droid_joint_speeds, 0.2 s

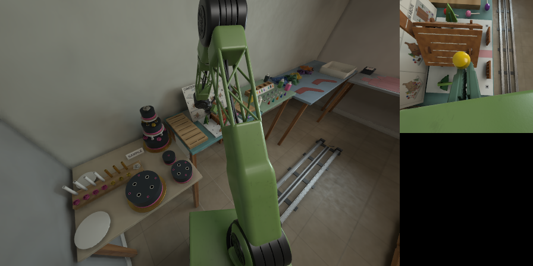R joints -11 41 115 -83 38 126, 851 3 995, 36 -55 -75, -68 -71 18, 5. Torso joints 710. Base. Camera 21 189 1632, 70 -5 -71, -7 -100 0

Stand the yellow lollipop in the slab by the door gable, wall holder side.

[-0.07, 0.19, 0.06, -0.27, 0.11, 1.10, 1.00, 0.000, 0.000, 0.000, 0.00]
